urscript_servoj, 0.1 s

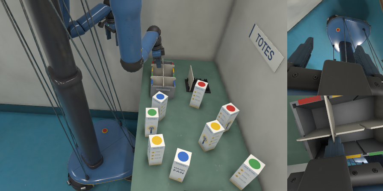R joints -29 1 93 -12 -91 73, 431 -73 103, 15 -15 -98, -70 -71 0, 2. L joints 0 -21 132 0 -111 0, 295 215 199, 0 0 -100, 0 -100 0, 94. Torso joints 831. Base. Camera -313 -738 806, 49 52 -70, 75 -66 3
servoj([-0.5057, 0.0171, 1.6310, -0.2047, -1.5878, 1.2756]) # right
rq_move(250) # right
servoj([-0.0010, -0.3650, 2.3035, 0.0019, -1.9390, -0.0007]) # left
rq_move(0) # left
set_torso([0.831])
set_base([0.000, 0.000, 0.0000])

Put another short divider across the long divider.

servoj([-0.5056, 0.0172, 1.6274, -0.2046, -1.5841, 1.2761]) # right
rq_move(195) # right
servoj([-0.0010, -0.3641, 2.3033, 0.0020, -1.9400, -0.0006]) # left
